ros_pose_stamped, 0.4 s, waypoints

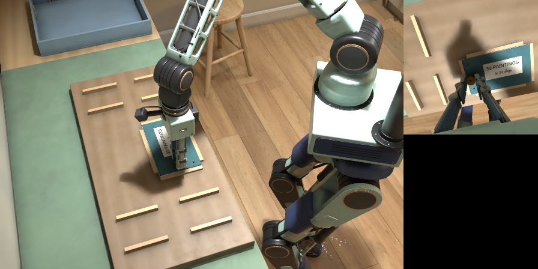R 418 203 75, 0 1 -100, 53 -85 -1, 24. Camera 204 962 1052, 13 -65 -75, -98 -20 0
pose: {position: {x: 0.4185, y: 0.2030, z: 0.0747}, orientation: {x: -0.961, y: -0.277, z: 0.001, w: 0.003}}
gripper: {position: 0.0237}

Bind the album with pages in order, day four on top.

pose: {position: {x: 0.4201, y: 0.2020, z: 0.0741}, orientation: {x: -0.961, y: -0.275, z: 0.000, w: 0.006}}
gripper: {position: 0.0122}
